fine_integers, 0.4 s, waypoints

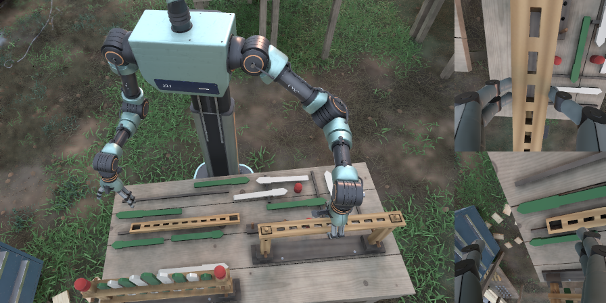R 428 -308 179, 20 -14 -97, -2 99 -14, 126, tips 0 -75 146, 12 74 147, -12 74 147. L 446 548 294, 1 0 -100, -97 -26 -1, 46, tips 0 32 145, 12 -31 146, -12 -31 146. Base. Camera 871 345 1323, -54 -17 -82, -18 98 -8
42754,-30767,17879,-495,29333,-2086,12610,0,-7489,14558,1152,7363,14674,-1152,7363,14674,44571,54783,29377,-24837,19125,-54,4591,0,3235,14503,1151,-3070,14628,-1152,-3063,14642,0,0,0

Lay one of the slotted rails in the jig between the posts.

42746,-30773,17887,-492,29318,-2074,12610,0,-7487,14559,1151,7360,14675,-1152,7360,14675,44456,54706,16993,-24833,19124,-47,3104,0,925,13805,1152,-1176,14130,-1151,-1077,14056,0,-3,0
